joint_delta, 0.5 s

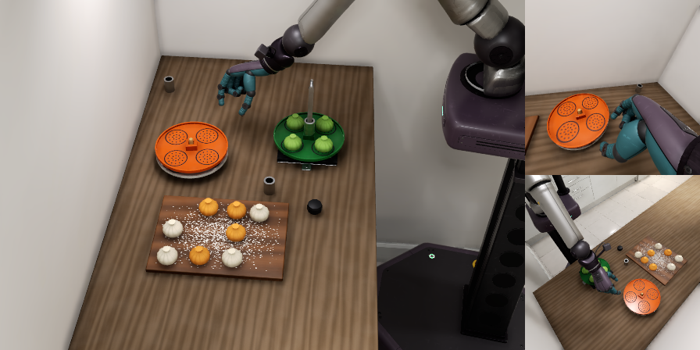R joints -1 47 2 100 -22 -13 59, 658 89 123, 19 47 -86, 92 -39 -1, 30, tips 15 16 124, 15 79 126, 6 43 74, -10 40 66, -22 39 59. Torso joints 816. Base. Camera 235 1464 1309, 17 -69 -71, -97 -24 0

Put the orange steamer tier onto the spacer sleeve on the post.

R178568201430816592578500t500500500m500500499r500500500l501500500 B500500500
